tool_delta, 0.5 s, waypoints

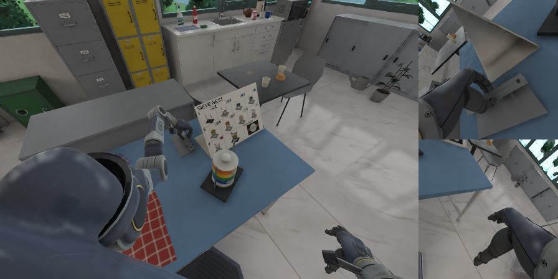R 391 609 65, 0 100 0, 49 0 87, 96, tips 15 -12 123, 21 102 125, 4 107 125, -12 107 122, -28 105 102. L -141 666 614, 0 100 0, -85 0 -53, 16, tips 16 -32 124, 23 -63 125, 6 -63 125, -10 -43 56, -22 -41 51. Base. Head 30 48. Camera 1511, 0 75 67, 100 0 0

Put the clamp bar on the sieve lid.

R500500499500500500500t500500499i500504498m500500500r500500500l500500499 L501497499500500500492t499495499i500503499m500503499r500500501l500500500 B500500500
